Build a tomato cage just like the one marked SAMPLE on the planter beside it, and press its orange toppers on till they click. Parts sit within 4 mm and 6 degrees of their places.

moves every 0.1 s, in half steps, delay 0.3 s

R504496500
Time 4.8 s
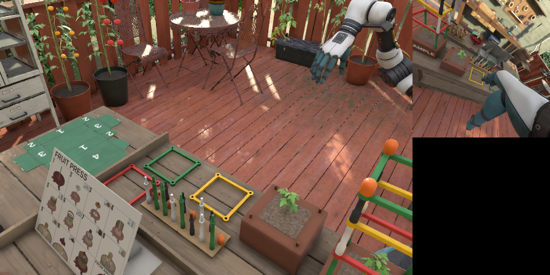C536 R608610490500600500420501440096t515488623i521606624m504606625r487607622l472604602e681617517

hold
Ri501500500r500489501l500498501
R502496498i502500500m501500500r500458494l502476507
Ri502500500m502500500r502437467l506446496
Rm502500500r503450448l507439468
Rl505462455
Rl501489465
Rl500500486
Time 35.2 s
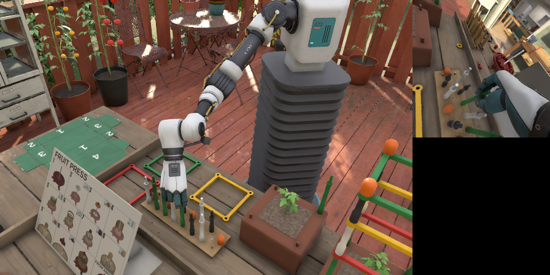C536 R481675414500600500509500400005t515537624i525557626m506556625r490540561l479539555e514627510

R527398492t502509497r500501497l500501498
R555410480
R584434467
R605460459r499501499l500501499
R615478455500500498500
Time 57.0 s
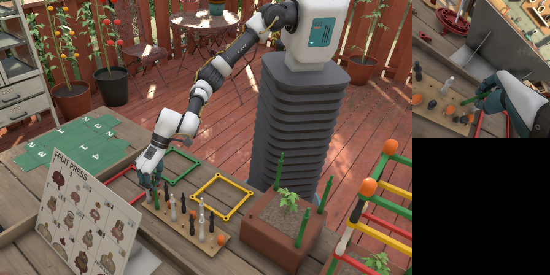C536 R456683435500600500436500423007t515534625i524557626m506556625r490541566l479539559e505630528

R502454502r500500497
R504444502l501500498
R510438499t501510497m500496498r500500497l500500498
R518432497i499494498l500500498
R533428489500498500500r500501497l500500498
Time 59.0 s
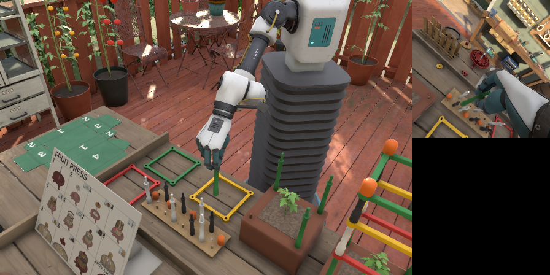C536 R513643412500600498451498413006t515536624i524557625m507556625r490542556l478541551e537637501

R561538479500494500500t502510497r500501499l500501500
R531542489
R512534497
R502518502498500500500
hold
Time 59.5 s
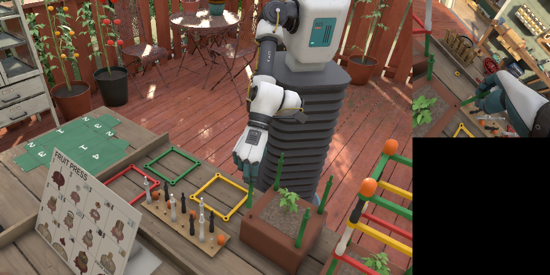C536 R534649404500600498457498410006t515536624i524557625m507556625r490543556l478542551e554639497

Rt502511497
Rm499495498
hold
R502498502t502512496i498493498
hold
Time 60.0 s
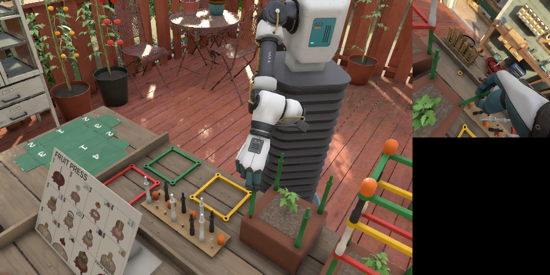C536 R534652404500600497457497410005t515536624i524557625m507556625r490543556l478542551e554640498

Rt501512496
Ri498492497
hold
R502496504
R505498508498500500500
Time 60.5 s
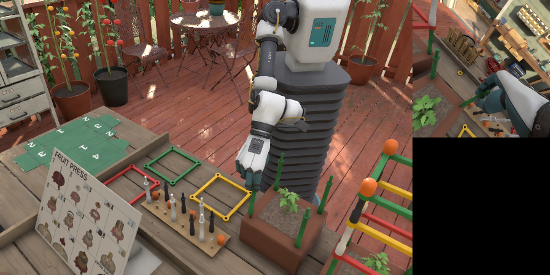C536 R534652404500600497457497410005t516537624i524557626m506555625r490543556l478542551e554640498

R505500512496500500500
R505502510
R504502506
R502506502
R502512502
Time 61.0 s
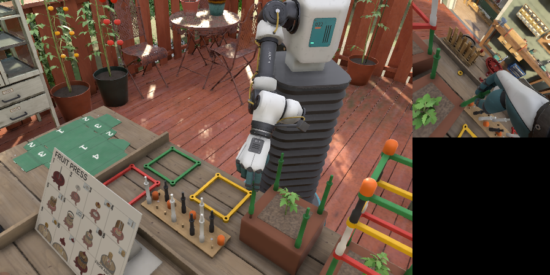C536 R535653405500600496457496410005t516537624i524557626m506555625r490543556l478542551e554642500

R502514502
R502514502
R502512502
R502510504
R502506504t500512496
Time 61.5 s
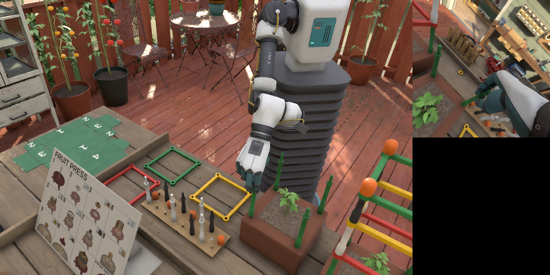C536 R535656405500600496457496410005t516537624i524557626m506555625r490543556l478542551e554643501

hold
R500498502
hold
hold
R502496502
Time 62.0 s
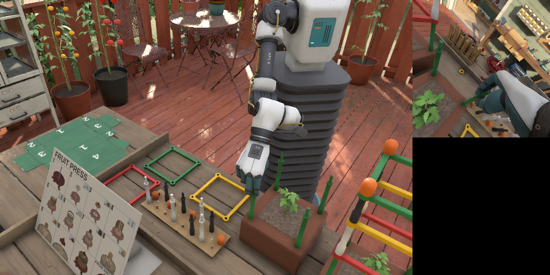C536 R535658405500600496457496410005t515537624i524557626m506555625r490543556l478542551e554643502

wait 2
Rt500506498i499496498m500498499
Rt501500500i500499500m500499500
Rt500498500i500502500m500502500
Rt500496500i500504500m500504500
Rt500490500i500510500m500512500r500499502l500499501
Rt500490500i500512500m500513500r500498506l500500503
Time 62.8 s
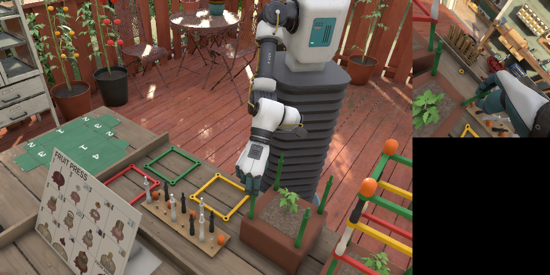C536 R535658405500600496457496410007t515535625i524558626m506556625r490543556l478542551e554643502

Ri500507500m500509500r500498506l500499504
Rr500498504l501497504
Rr500500504l501498505
hold
R502486502r500501503
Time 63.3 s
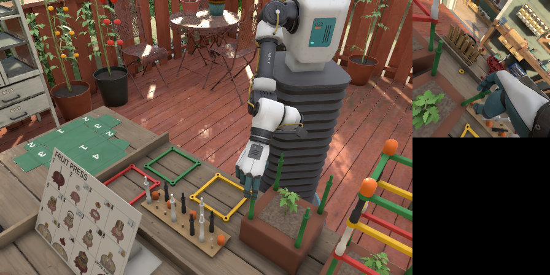C536 R535658405500600496457496410030t515524624i524570626m506570625r490540562l478539556e554643502

R502468502r500500502l500500501
R502448502
R502438502
R500432504l501500501
R498430506
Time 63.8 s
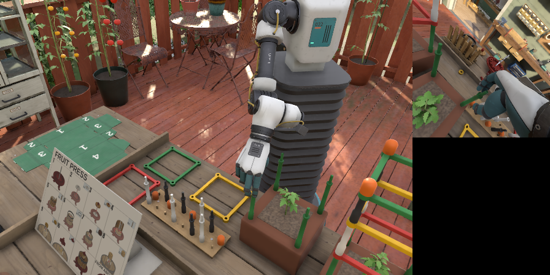C536 R535654405500600496457496410031t515524625i524570626m506570625r490540566l478539559e554642500

R481440518500502500500
R457464536500508500500
R434492549500510500500
R426512556500512500500
R436518549500510500500
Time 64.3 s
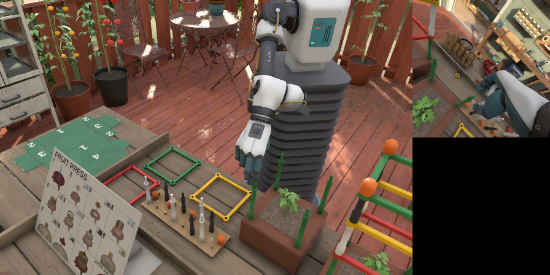C536 R530641409499600496454496411031t515524625i524570626m506570625r490540566l479539560e550638497

R453516540500508500500
R472510524
R489504513500502500500
R498498504
hold
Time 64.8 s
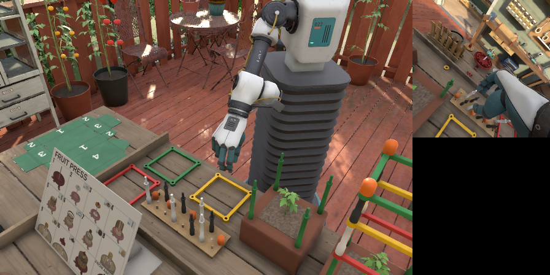C536 R517645418499600495449496414031t515524625i524570626m506570625r490540566l479539560e535641508

hold
hold
hold
B496497500
B489491501
B480485501
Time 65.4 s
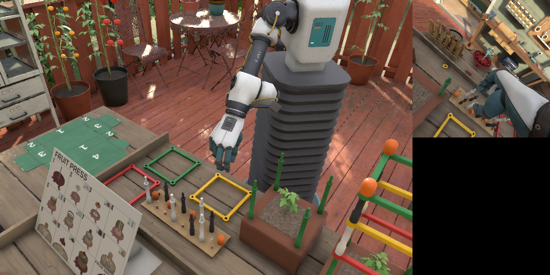C536 R517645418499600496449496414031t515524625i524570626m506570625r490540566l479539560e534641508

B474480501
B468476501
B464474502
B463473502
B464473502
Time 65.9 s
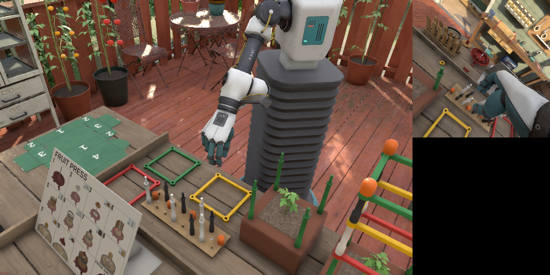C536 R508645428499600496449496414031t515524625i524570626m506570625r490540566l479539560e524641518

B467475502
B472479502
B478484501
B486489500
B493495500
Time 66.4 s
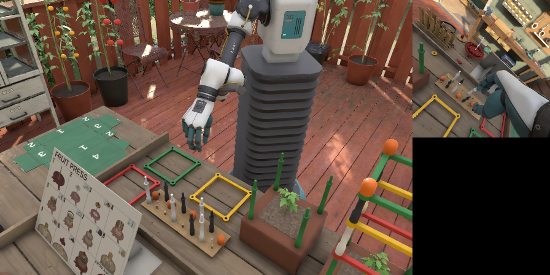C536 R493645445500600495450496414031t515524625i524570626m506570625r490540566l479539560e511641533

hold
hold
hold
hold
hold
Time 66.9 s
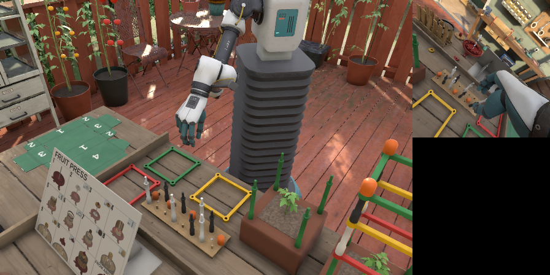C536 R492645447499600495450496414031t515524625i524570626m506570625r490540566l479539560e508642537

hold
hold
hold
R489508511500502500500
R470522522
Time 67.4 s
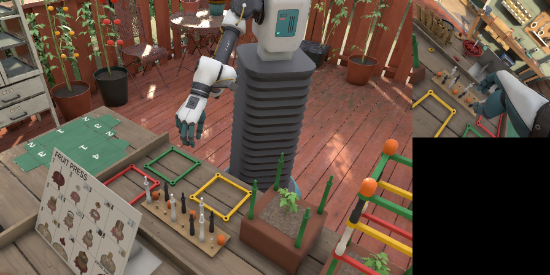C536 R491645447499600495450496414031t515524625i524570626m506570625r490540566l479539560e508641537

R449542536502504500500
R433554543502506500500
R426562550502508500500
R424564552500508500500
R422566552502508500500
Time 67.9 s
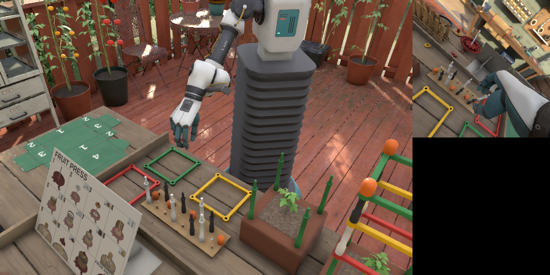C536 R481654453499600497447497415031t515524625i524570626m506570625r490540566l479539560e497642546

R422566552502508500500
R420566553502508500500
R420568553500508500500
R420568553502508500500
R420568553502508500500
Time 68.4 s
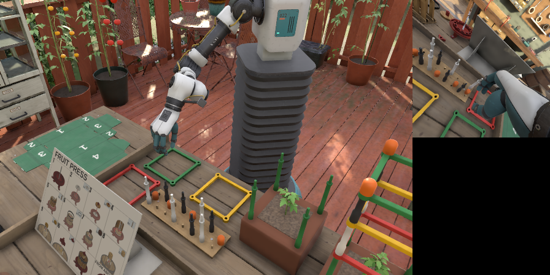C536 R464669464500600498442498419031t515524625i524570626m506570625r490540566l479539560e478634566

R422566550502506500500
R424568548502506500500
R437570541500506500500
R456570530500506500500
R477562518
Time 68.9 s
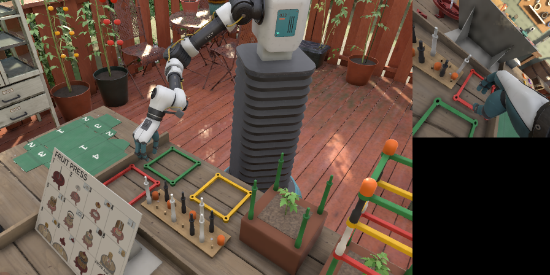C536 R442688477500600500437500422031t515524625i524570626m506570625r490540566l479539560e470626576

R493546507
R500526502500500502500
R502510500
hold
hold
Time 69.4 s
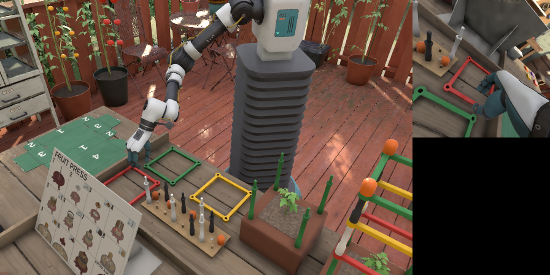C536 R437700481500600500435500424031t515524625i524570626m506570625r490540566l479539560e475632576

hold
R502512498
R504530496
R506544496
R504546498
R504542500
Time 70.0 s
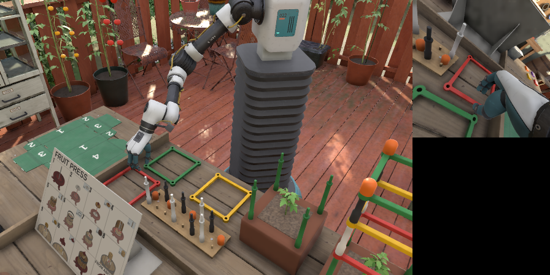C536 R437703480500600500435500424031t515524625i524570626m506570625r490540566l479539560e478635574

R504534500
R504520500
hold
R502502502t500501500
hold
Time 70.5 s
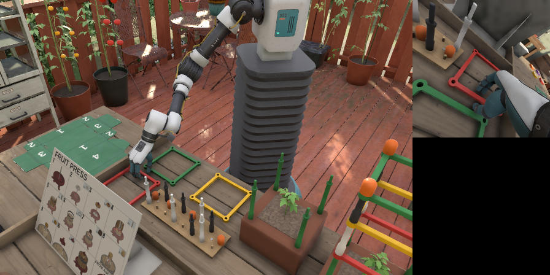C536 R438712480500600500435500424031t515523625i524569626m506570625r490540566l479539560e484640570

hold
Rt500506500i500494500m501495500
hold
Ri500493500m500495500
R500502502t500507499i500494499m500495500
Rt500507499i500494499m500495500
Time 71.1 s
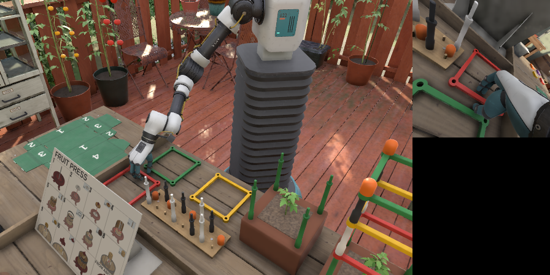C536 R438712480500600500435500424026t515524625i524565626m507566625r490540566l479539560e484640570

Ri500494500m500495500
Rt500506500m500495500
Rt500506500i500495500m500495500
Rt500506500i500494500m500495500
Ri500499500m500495500
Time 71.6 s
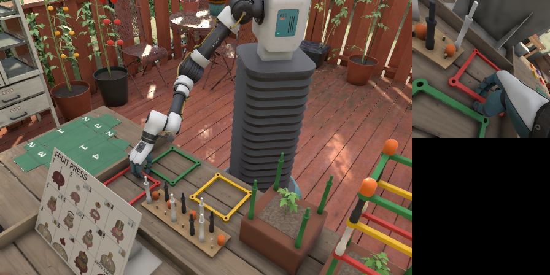C536 R438712480500600500435500424014t515529625i524557626m506559625r490540566l479539560e484640570

Ri499497499m500499500
Rt501511497i499495498m500497498r500500499l500500499
Rt501517495i498492497m499495497r500500497l500500497
Rt502520493i498491496m499493496l501500497
R502500502r500500497
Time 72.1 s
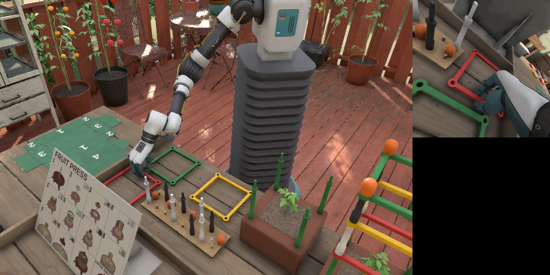C536 R438712480500600500435500424009t515531625i524554626m507555626r490540566l479539560e484640570

R502490502i498490496m499492496r500500497l501501497
R502476502498500502500t502519494
R502462502494500506500r500500497l500500498
R502456502491498509500r500500497l500500498
R504456504489500509500
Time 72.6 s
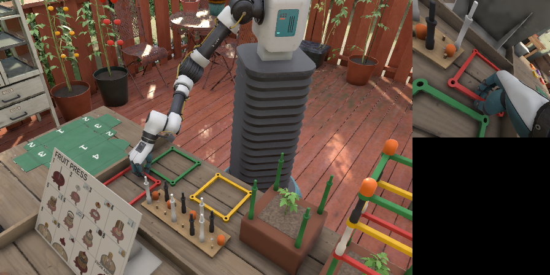C536 R438712480500600500435500424007t515533625i525554626m506555625r490540562l479540555e483640571

R504456502489500509500r500501497l500501498
R502460502489500511500
R502466502491500509500
R502478502493500507500r500501499l500501499
R504488502
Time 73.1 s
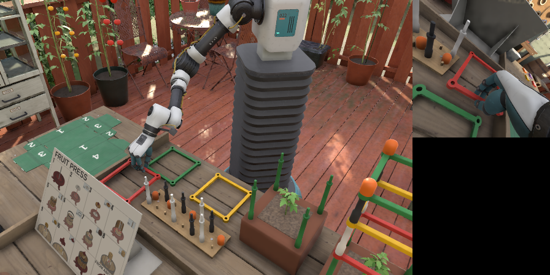C536 R438703480493599492436490424007t514533625i525554626m506555626r490541558l479540552e478636578

hold
Rr499501499
R502496500
hold
hold
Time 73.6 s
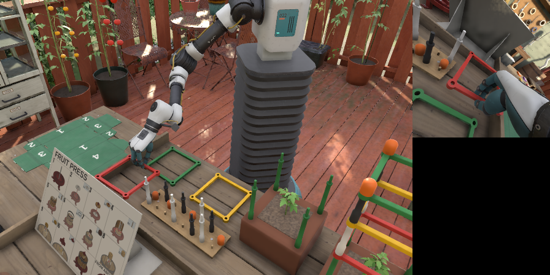C536 R438699480490599488436484424007t514533625i525554626m506555626r490542556l478541551e477634581

R502480500
R502462500
R502446500
R502444500
R508438495
R513430489
R526420476498502500500i496489496m500491495r500501500
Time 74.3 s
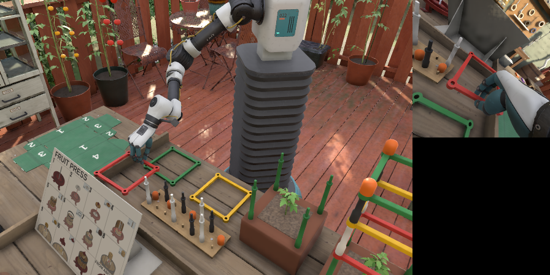C536 R438691480490599488436484424007t514533625i525554626m506555626r490542556l478541551e471628582

R537414465496504500500
R550412452494506502500
R558410443494506502500
R561410439492506503500
R561410439494506500500
